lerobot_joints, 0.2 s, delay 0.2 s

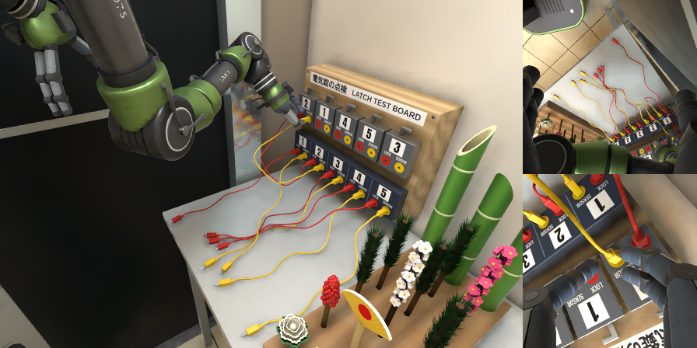R joints 25 7 96 -40 -99 -20, 499 -553 1034, 42 -62 -67, 90 17 40, 21, tips 0 -20 145, 12 18 147, -12 18 147. L joints -60 -2 140 -25 -94 -144, 309 -92 1183, 8 -21 -97, 96 -26 13, 126, tips 0 75 145, 12 -74 147, -12 -74 147. Torso joints 797. Base. Camera -282 -404 1370, 83 -4 -56, -5 -100 0
{"right_j1.pos": 25.0, "right_j2.pos": 7.2, "right_j3.pos": 95.8, "right_j4.pos": -40.4, "right_j5.pos": -99.1, "right_j6.pos": -20.1, "right_grip.pos": 17, "right_thumb_x.pos": 0.0, "right_thumb_y.pos": -19.8, "right_thumb_z.pos": 145.4, "right_index_x.pos": 11.5, "right_index_y.pos": 18.4, "right_index_z.pos": 146.9, "right_middle_x.pos": -11.5, "right_middle_y.pos": 18.3, "right_middle_z.pos": 146.5, "left_j1.pos": -59.9, "left_j2.pos": -1.9, "left_j3.pos": 139.8, "left_j4.pos": -24.7, "left_j5.pos": -93.9, "left_j6.pos": -144.0, "left_grip.pos": 100, "left_thumb_x.pos": 0.0, "left_thumb_y.pos": 75.2, "left_thumb_z.pos": 145.4, "left_index_x.pos": 11.5, "left_index_y.pos": -74.1, "left_index_z.pos": 146.5, "left_middle_x.pos": -11.5, "left_middle_y.pos": -74.1, "left_middle_z.pos": 146.5, "t1.pos": 796.8, "forward.pos": 0.0, "left.pos": 0.0, "turn_left.pos": 0.0}

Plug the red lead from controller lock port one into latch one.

{"right_j1.pos": 18.8, "right_j2.pos": 0.3, "right_j3.pos": 111.5, "right_j4.pos": -31.8, "right_j5.pos": -104.4, "right_j6.pos": -4.8, "right_grip.pos": 18, "right_thumb_x.pos": 0.0, "right_thumb_y.pos": -20.5, "right_thumb_z.pos": 145.4, "right_index_x.pos": 11.5, "right_index_y.pos": 18.9, "right_index_z.pos": 146.8, "right_middle_x.pos": -11.5, "right_middle_y.pos": 19.1, "right_middle_z.pos": 146.5, "left_j1.pos": -59.9, "left_j2.pos": -1.9, "left_j3.pos": 139.8, "left_j4.pos": -24.8, "left_j5.pos": -93.9, "left_j6.pos": -144.0, "left_grip.pos": 100, "left_thumb_x.pos": 0.0, "left_thumb_y.pos": 75.2, "left_thumb_z.pos": 145.4, "left_index_x.pos": 11.5, "left_index_y.pos": -74.1, "left_index_z.pos": 146.5, "left_middle_x.pos": -11.5, "left_middle_y.pos": -74.1, "left_middle_z.pos": 146.5, "t1.pos": 796.8, "forward.pos": 0.1, "left.pos": -0.2, "turn_left.pos": 0.0}
